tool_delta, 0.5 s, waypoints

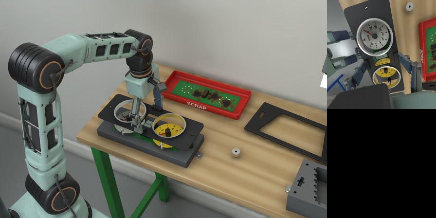R -146 1087 1066, 0 100 -1, 51 1 86, 107. Base. Camera 1163, -6 70 71, 100 9 0

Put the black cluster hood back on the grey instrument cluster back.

R507500506500501498490 B500500500
